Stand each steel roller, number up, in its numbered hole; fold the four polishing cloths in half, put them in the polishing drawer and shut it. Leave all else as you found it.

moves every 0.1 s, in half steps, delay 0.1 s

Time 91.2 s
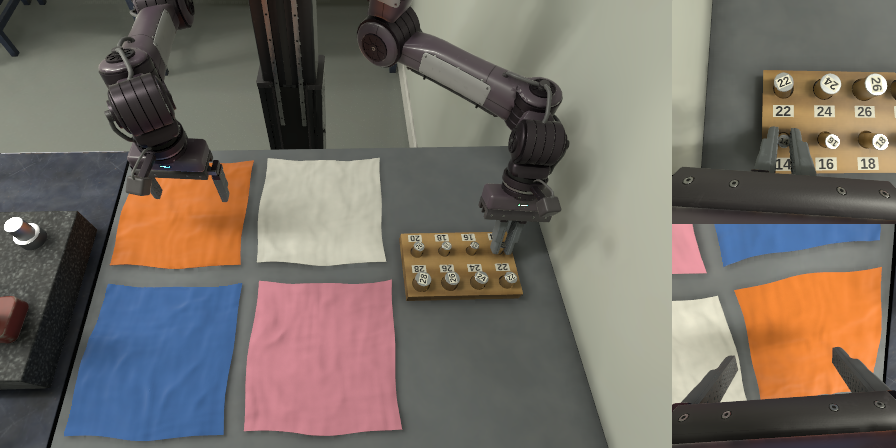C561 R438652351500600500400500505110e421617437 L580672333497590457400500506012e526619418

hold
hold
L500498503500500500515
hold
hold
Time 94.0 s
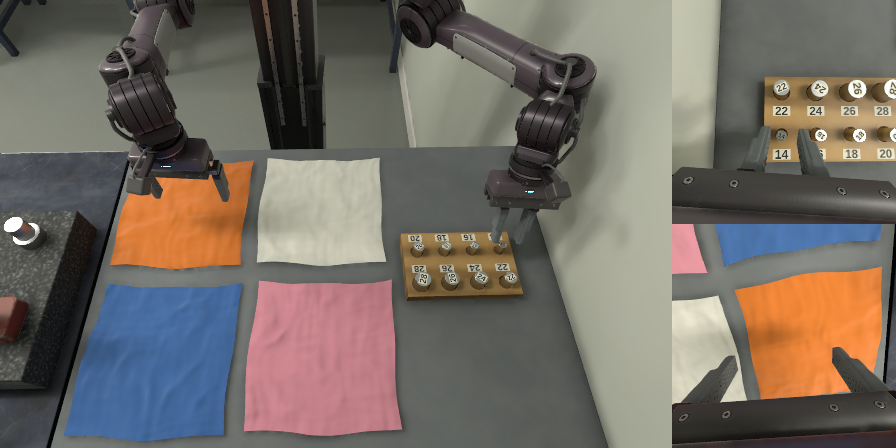C561 R438652351500600500400500505110e421617437 L579663334498591458400501506030e547615429

Le572462533
Le571458526
Le570454521
L497498502500502500503e570450514
L481484508503508500500e553460506
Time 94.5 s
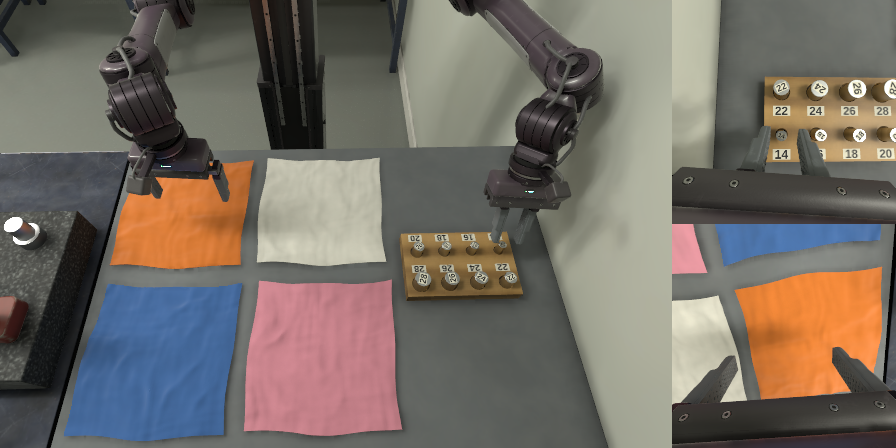C561 R438652351500600500400500505110e421616437 L579663334498591458400501506030e567604438

L457464513506516498507e532476495
L438460518510524497500e526484485
L429470520510530497504e541472475
L427476517510532497500e560456466
L426478520513532497503e565448454
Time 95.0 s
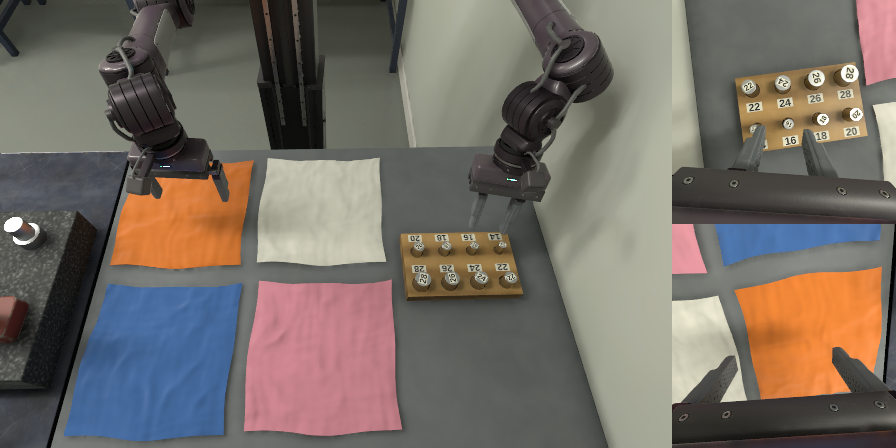C561 R438652351500600500400500505110e421616437 L567656337493593465403501524042e578595436

L428480518513532497500e561444442
L432482517510532497500e553442435
L501500502500498500500
R506498501 L500502503
hold
